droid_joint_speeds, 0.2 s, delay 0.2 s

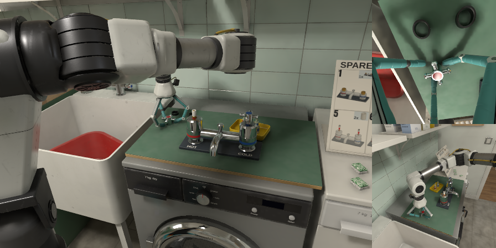R joints 61 69 -72 88 -100 80 8, 497 -412 845, 0 0 -100, -98 -19 0, 44, tips 0 -28 167, 25 15 167, -24 14 168. Torso joints 393. Base. Camera -461 -253 1383, 85 -21 -48, -27 -96 -6

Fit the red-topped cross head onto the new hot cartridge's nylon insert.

[0.00, 0.00, 0.00, 0.00, 0.00, 0.00, 0.00, 0.83, 0.000, 0.014, 0.000, -0.012, -0.009, 0.000, 0.014, -0.010, 0.000, 0.000, 0.000, 0.000, 0.00]
